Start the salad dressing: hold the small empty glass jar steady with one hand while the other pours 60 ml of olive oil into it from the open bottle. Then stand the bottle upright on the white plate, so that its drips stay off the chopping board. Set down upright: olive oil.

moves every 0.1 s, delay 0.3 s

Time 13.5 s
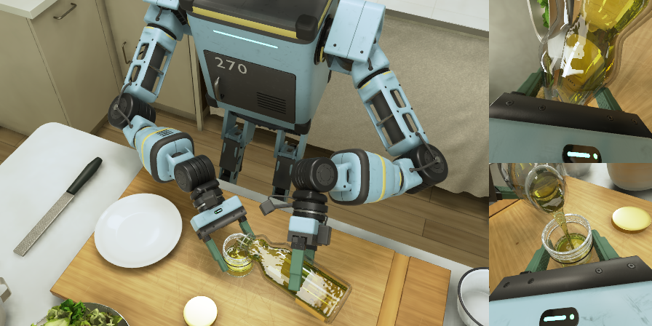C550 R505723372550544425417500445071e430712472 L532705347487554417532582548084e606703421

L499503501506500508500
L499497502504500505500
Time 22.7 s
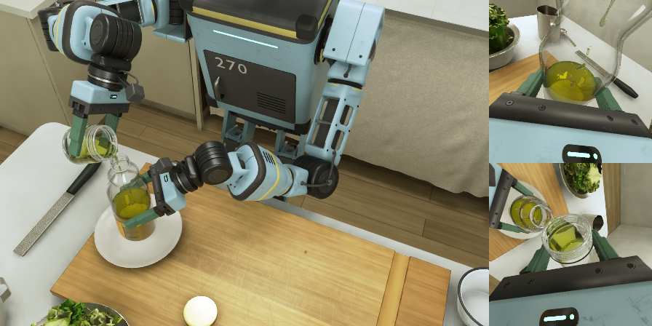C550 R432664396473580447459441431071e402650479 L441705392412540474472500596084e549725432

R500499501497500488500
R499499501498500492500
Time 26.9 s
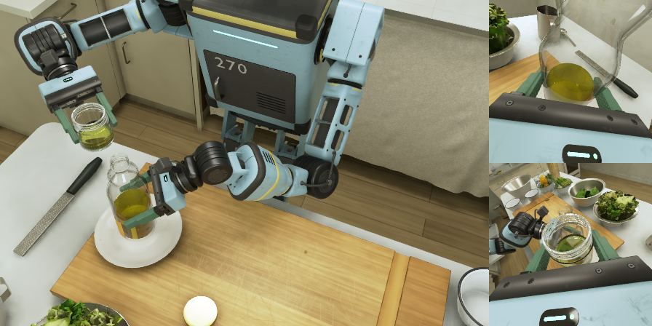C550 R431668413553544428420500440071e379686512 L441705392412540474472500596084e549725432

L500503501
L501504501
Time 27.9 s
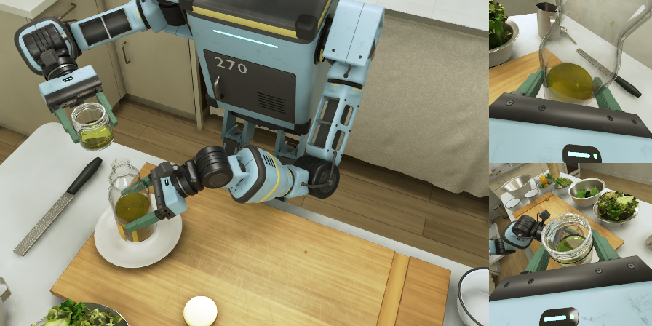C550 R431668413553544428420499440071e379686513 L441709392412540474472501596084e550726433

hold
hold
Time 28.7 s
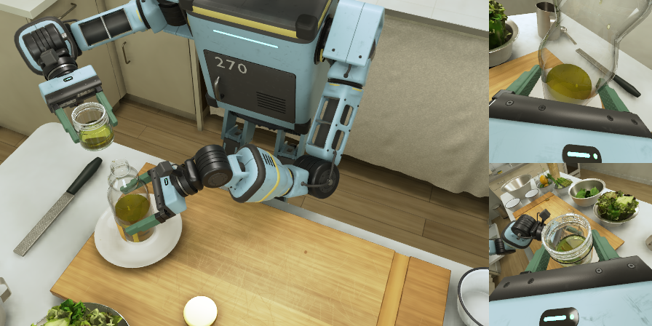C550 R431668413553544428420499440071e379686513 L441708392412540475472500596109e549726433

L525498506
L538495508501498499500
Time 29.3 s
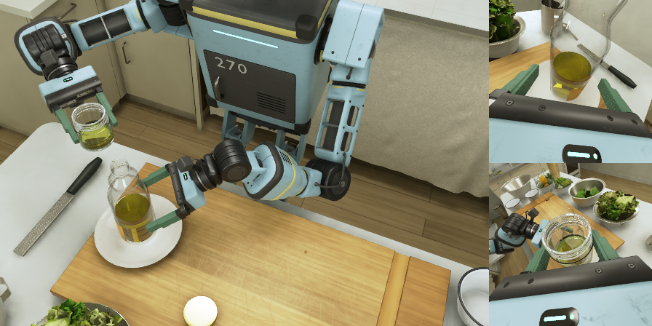C550 R431668413554544428420500440071e379686513 L453707395413542473470500595110e557729433

R515504509 L550490489503491496500
R524507511 L550491485503491495500
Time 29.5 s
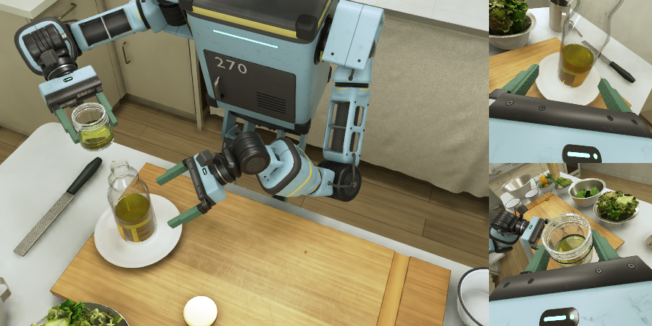C550 R431668413553544428420500440071e379686513 L465705395416544469465499594110e564730433

R532510509500501500500 L550492483503491495500e527493495
R540514505 L550493482503491496500e526493497
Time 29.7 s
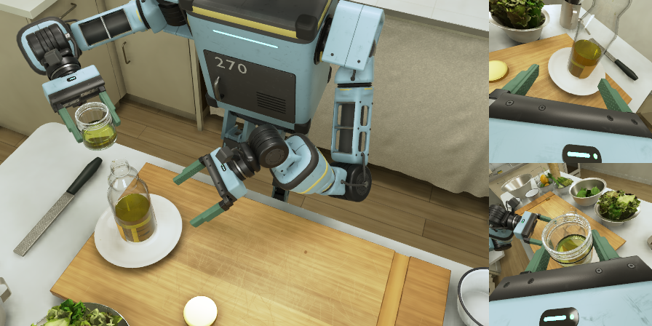C550 R433669414553544428420499440071e379686513 L476702394419547464459498591110e571730433

R546518499 L550494481503491496500e528492497
R548520493 L549495480502491495500e528490497
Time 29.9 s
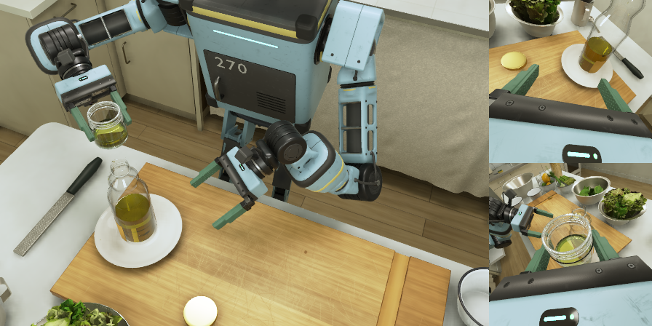C550 R439670417553544428420499441071e379687514 L487700391424551460453498588110e577729431

R547520488500500500500 L549495479502491495500e528489498
R544520484500501500500 L549496479503491496500e528489499
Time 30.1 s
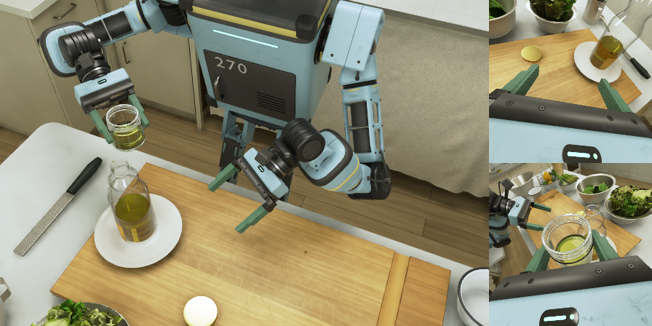C550 R448674417553544427419499441071e380688512 L498699387428554456447497585110e583727431

R542521481 L549497479503491496500e527489500
R541522478 L548496478503491495500e525488501
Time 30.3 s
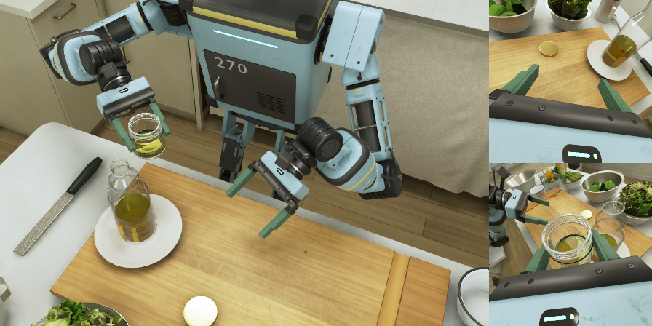C550 R459678415553544427419500441071e383691506 L508698383433557453441498581110e589725430

R539522475500501500500 L546496479502491495500e523488502
R537523473 L541498481502492496500e520490503
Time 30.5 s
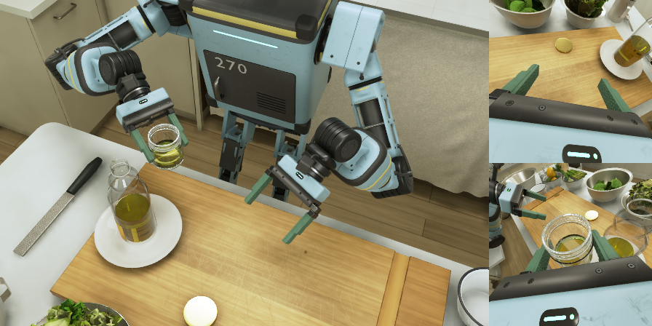C550 R468683412552544427419500442071e387694499 L519697378438560450436498577110e596723430

R535525471 L534500485502494497500
R532524469 L525498488501496498500
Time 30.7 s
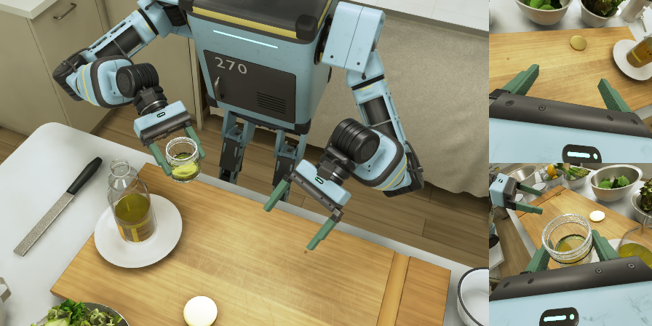C550 R477688407552544427419500442071e393697492 L530696374443563447431499572110e601721430

R529526467500501500500 L517499492501497498500
R525527466 L508499496
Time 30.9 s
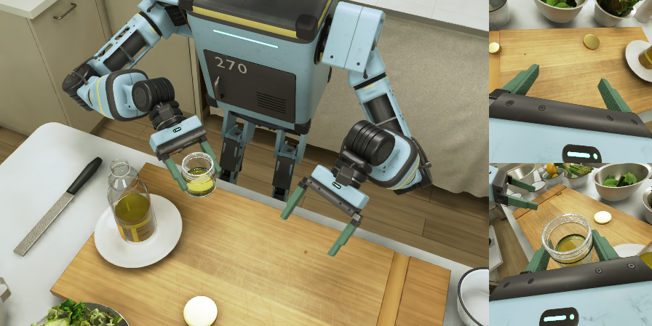C550 R485693400551544427418500443071e400700486 L538696370448565445427500568110e606718431

R522528466500501500500 L502499499500499500500
R517528469
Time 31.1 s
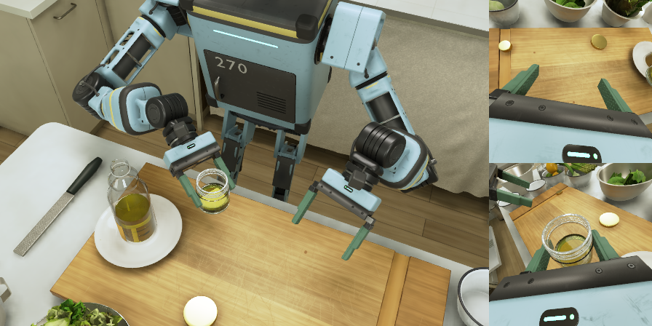C550 R492699393551544427418500443071e408703481 L543695368450567444425500566110e609717432

R513527473500501500500
R508525478
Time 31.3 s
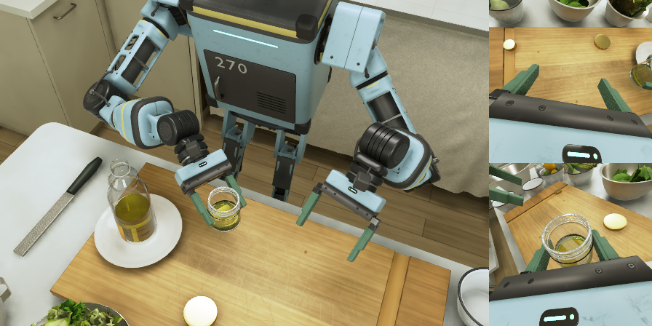C550 R498704386551544426418500443071e415705476 L545695367451567444425500566110e610716432

R505522483500501500500
R502518489
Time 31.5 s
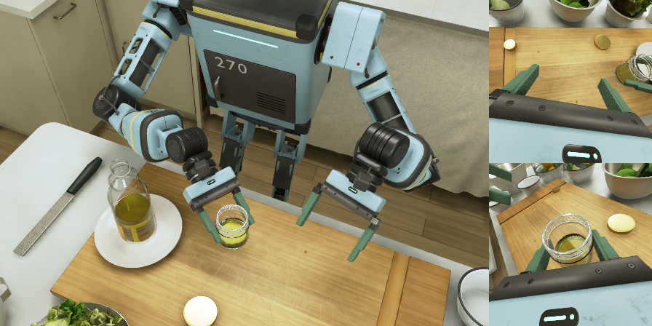C550 R502711380551545426417500444071e421707474 L545695367452567444424500565110e610716432

R501514493
R500510496
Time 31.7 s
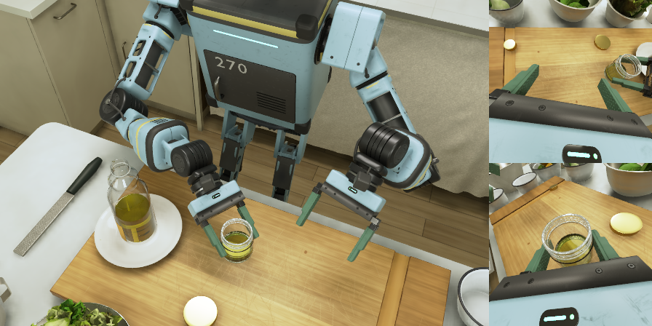C550 R504716375550545426417500444071e426708472 L545695367452567444424500565110e610716432

R500507498
R500504499500501500500
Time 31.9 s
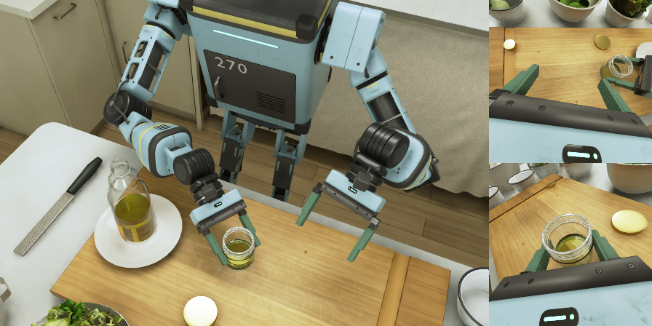C550 R505720373550545426417500444071e428709472 L545695367452567444424500565110e610716432

R500502500e499499499
hold
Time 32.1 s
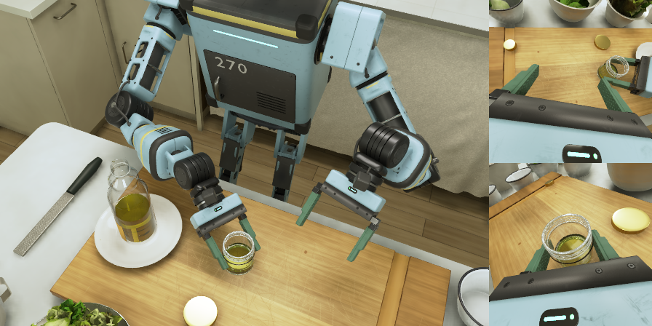C550 R505722372550545426417500445071e429710472 L545695367451567444424500565110e610716432

hold
hold
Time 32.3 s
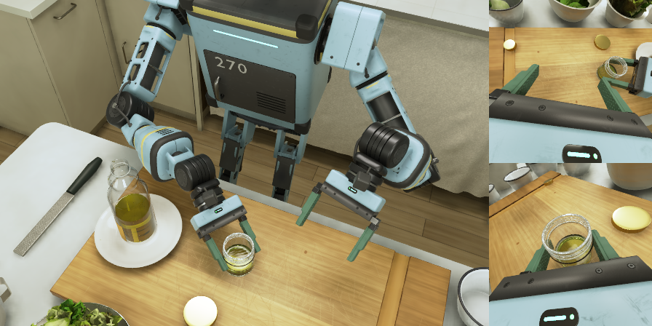C550 R505723372549545425416500445071e430710472 L545695367451567444424500565110e610716432

hold
hold
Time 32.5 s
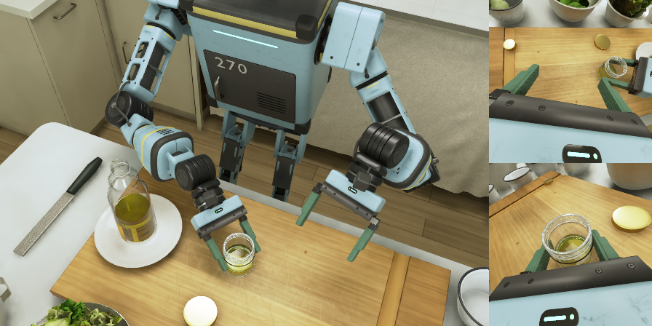C550 R505723372549544425416500445071e429710472 L545695367451567444424500565110e610716432

R499499500
hold
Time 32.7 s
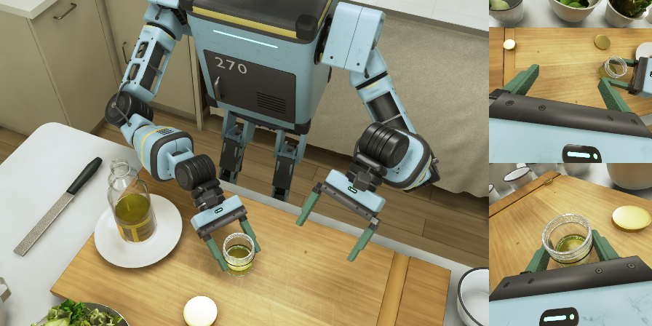C550 R505723372549545425416500445071e429710472 L545695367451567444424500565110e610716432

hold
hold
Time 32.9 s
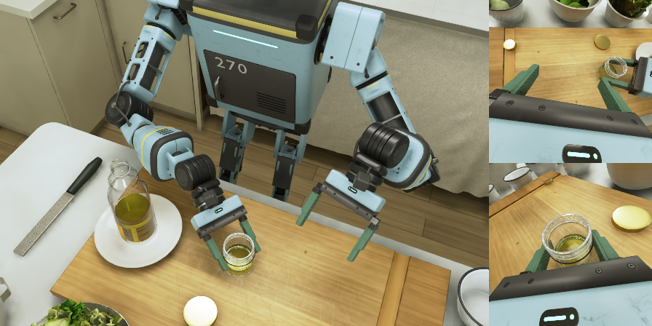C550 R505723372549545425416500445071e429710472 L545695367451567444424500565110e610716432

R500500500
R500501500
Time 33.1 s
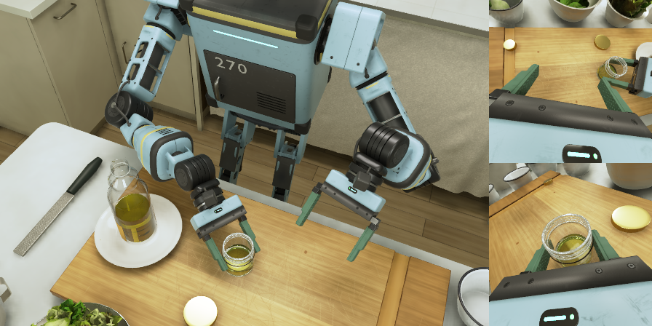C550 R505723372549545425416500445071e429710472 L545695367451567444424500565110e610716432

hold
R500502500
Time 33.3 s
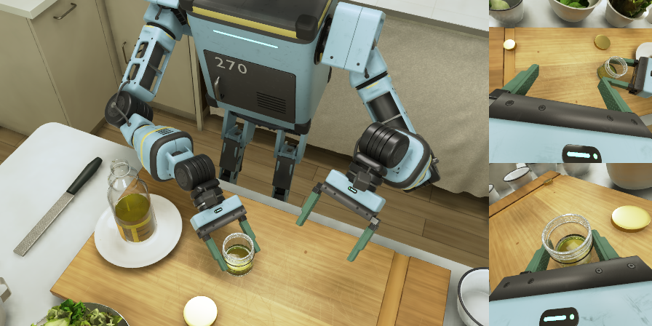C550 R505723372549545425416500445071e429710472 L545695367451567444424500565110e610716432

R500503500
R500500500500500500500
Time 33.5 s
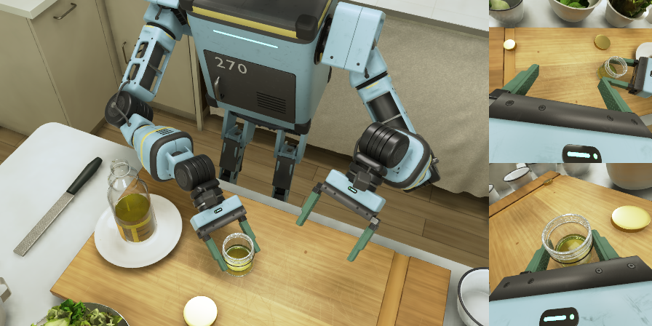C550 R505723372549544425416500445071e429710472 L545695367451567444424500565110e610716432

hold
hold
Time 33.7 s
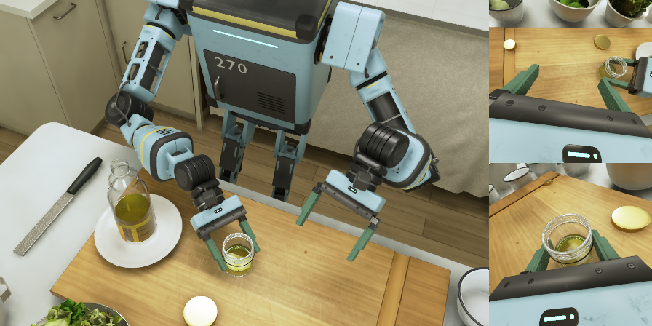C550 R505723372549544425416500445071e429710472 L545695367451567444424500565110e610716432

hold
hold
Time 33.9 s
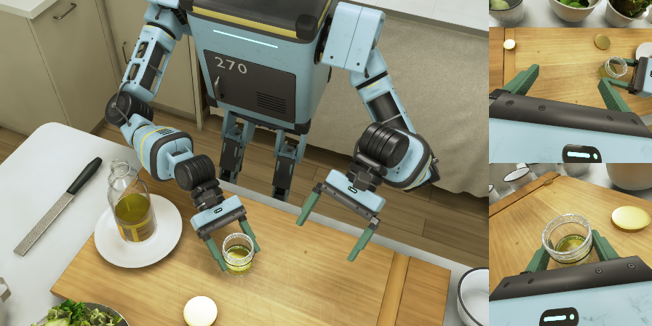C550 R505723372549544425416500445071e429710472 L545695367451567444424500565110e610716432

hold
R500500500500500500539
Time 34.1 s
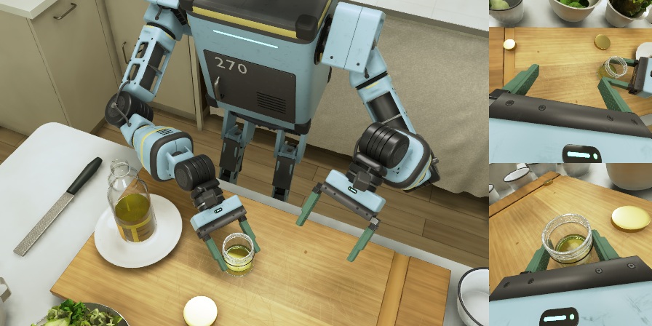C550 R505723372549544425416500445071e429710472 L545695367451567444424500565110e610716432

hold
hold
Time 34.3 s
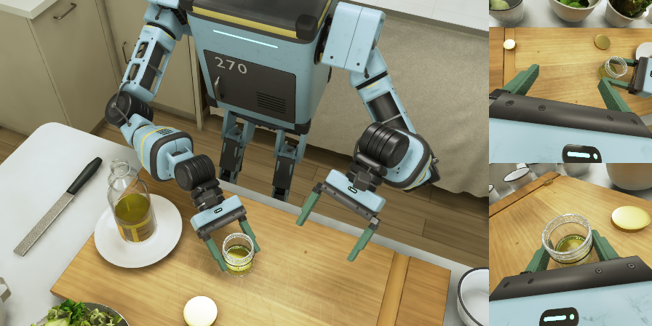C550 R505723372549544425416500445071e429710472 L545695367451567444424500565110e610716432

hold
hold
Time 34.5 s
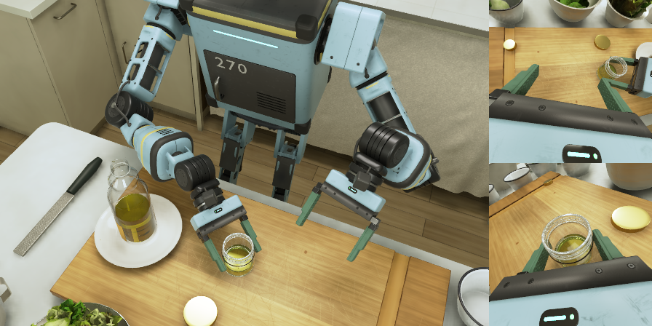C550 R505723372549544425416500445085e429710472 L545695367451567444424500565110e610716432

hold
R499500502
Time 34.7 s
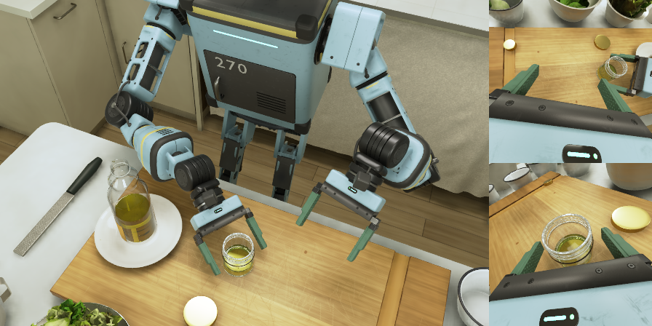C550 R505723372549544425416500445110e429710472 L545695367451567444424500565110e610716432

R494499509
R488497518501500501500
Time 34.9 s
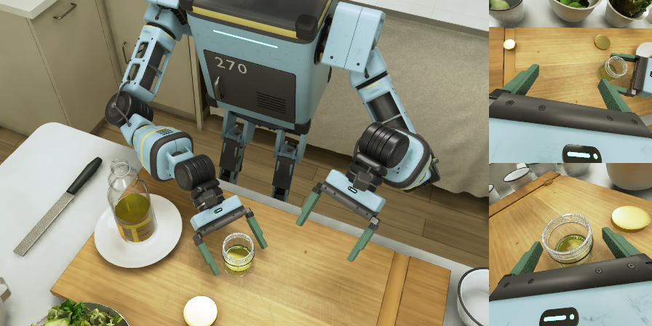C550 R505723372549544425416500445110e429710472 L545695367451567444424500565110e610716432

R483495527503502501500
R480493532505504502500
